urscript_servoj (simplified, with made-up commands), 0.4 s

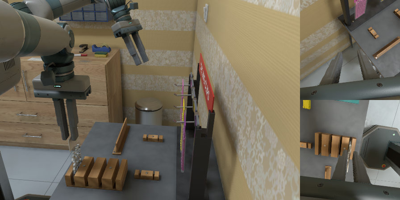R joints 108 40 -107 139 -86 76 6, 407 -158 163, 0 0 -100, -100 0 0, 15. L joints 121 67 -114 133 83 -62 41, 543 277 250, 44 -23 -87, -46 -89 0, 40. Torso joints 689. Base. Camera 683 -710 540, -10 90 -42, 99 11 1
right: servoj([1.8827, 0.6905, -1.8742, 2.4205, -1.4931, 1.3228, 0.1097])
right: rq_move(226)
left: servoj([2.1138, 1.1670, -1.9865, 2.3203, 1.4458, -1.0817, 0.7178])
left: rq_move(176)
set_torso([0.689])
set_base([0.000, 0.000, 0.0000])

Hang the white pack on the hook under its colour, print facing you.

right: servoj([1.8610, 0.6822, -1.9085, 2.4213, -1.5409, 1.3012, 0.1266])
left: servoj([2.1155, 1.1671, -1.9856, 2.3203, 1.4481, -1.0830, 0.7171])
set_base([0.000, 0.000, -0.0002])
